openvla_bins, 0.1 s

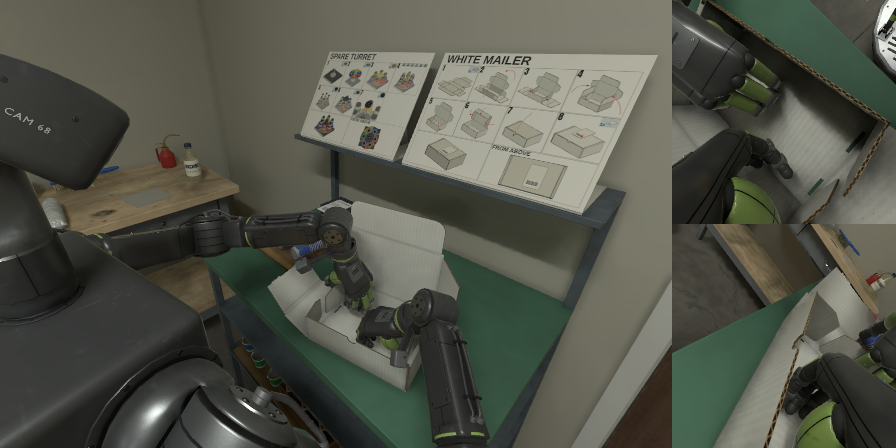R 91 284 736, 7 79 60, -83 -29 48, 51, tips 9 1 125, 20 66 124, 4 68 126, -12 69 121, -21 38 55. L 15 175 826, -22 44 87, -66 -72 20, 70, tips 24 -4 125, 22 -72 123, 4 -105 125, -12 -107 121, -30 -81 109. Base. Camera 1501, -1 -88 -48

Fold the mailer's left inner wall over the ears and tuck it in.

128 128 128 128 128 128 126 128 128 128 128 128 128 128 128 128 128 128 128 128 128 128 127 121 122 127 130 124 180 128 128 128 128 127 130 128 128 128 128 128 128 128 128 128 128 128 128
